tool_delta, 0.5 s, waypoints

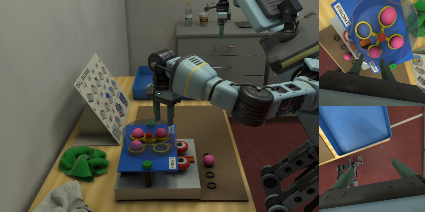R 323 438 1832, 0 100 0, 16 0 99, 110. L 0 534 1025, 0 100 0, -76 0 66, 46. Base. Camera 728, -1 42 91, 100 3 0

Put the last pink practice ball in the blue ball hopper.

R500500500 L456443495500499466500 B500500500
